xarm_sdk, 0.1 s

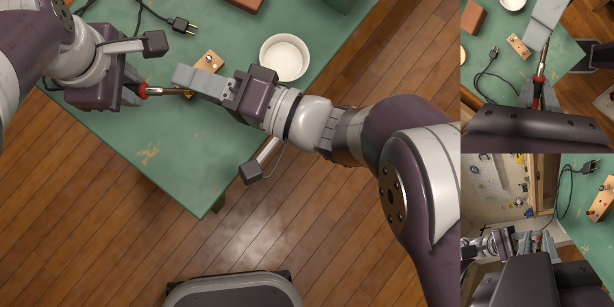R 551 20 156, 48 86 -20, -1 -22 -98, 24. L 548 97 143, -2 -24 -97, -98 18 -2, 19. Camera 339 -13 824, 16 -2 -99, -11 -99 0
right.set_servo_cartesian([551.1, 19.9, 156.0, -101.4, -5.3, -28.2])
right.set_gripper_position(217)
left.set_servo_cartesian([548.0, 96.8, 142.7, -178.6, -13.9, -100.7])
left.set_gripper_position(169)

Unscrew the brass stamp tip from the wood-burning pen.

right.set_servo_cartesian([544.3, 16.3, 157.1, -101.9, -3.9, -21.1])
left.set_servo_cartesian([548.1, 97.0, 142.9, -178.6, -14.0, -100.7])
left.set_gripper_position(1)
